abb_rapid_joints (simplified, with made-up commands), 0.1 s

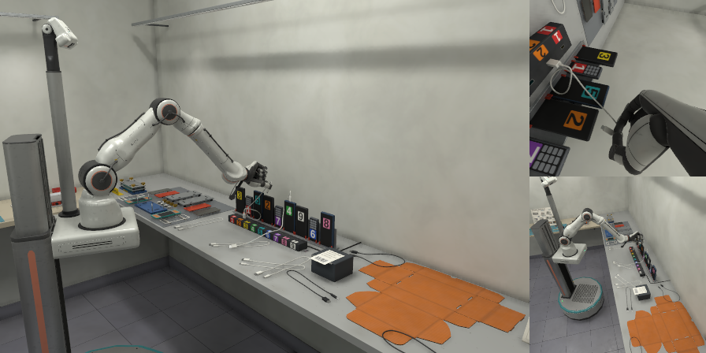R joints -13 44 96 -27 -46 -32, 848 260 992, 90 -1 -43, 7 99 12, 0, tips 24 56 155, 28 74 157, 9 64 90, -15 61 80, -31 59 73. Torso joints 577. Base. Camera 106 -1652 1538, 34 91 -24, 94 -35 -1
MoveAbsJ [-12.9,43.6,95.9,-26.8,-45.9,-31.5], v10, fine, tool0;
g_MoveTo 0.0;
Set_thumb [24.3,56.2,155.4];
Set_index [27.6,73.8,157.2];
Set_middle [9.4,64.2,89.6];
Set_ring [-14.5,61.1,79.8];
Set_little [-31.4,59.4,72.5];
Set_torso [577.4];
Set_base [0.0,0.0,0.0];

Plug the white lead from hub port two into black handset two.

MoveAbsJ [-12.5,44.8,95.8,-25.7,-48.1,-29.8], v60, fine, tool0;
Set_thumb [25.3,63.7,151.4];
Set_index [28.1,66.8,153.2];
Set_middle [9.2,63.9,89.5];
Set_ring [-14.7,61.2,79.4];
Set_little [-31.0,59.3,72.1];
Set_base [0.1,-0.1,0.0];
